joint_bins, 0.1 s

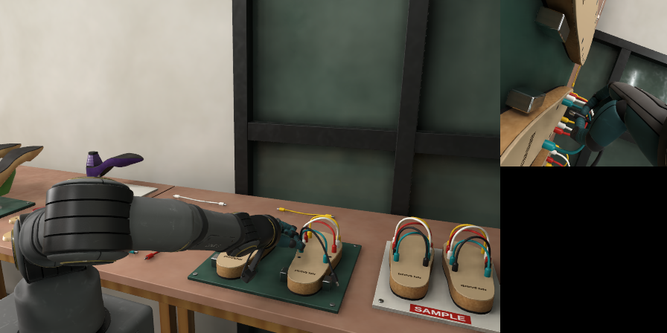R joints 128 63 79 131 -24 -13 -114, 413 -317 75, 55 -69 -46, 81 57 13, 1, tips 15 29 90, 16 46 92, 5 38 52. Torso joints 429. Base. Camera -371 -529 454, 89 38 -26, 39 -92 -1

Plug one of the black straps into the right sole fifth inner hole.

124 124 124 128 127 124 126 0 128 128 128 128 128 128 128 128 128 128 128 128 128
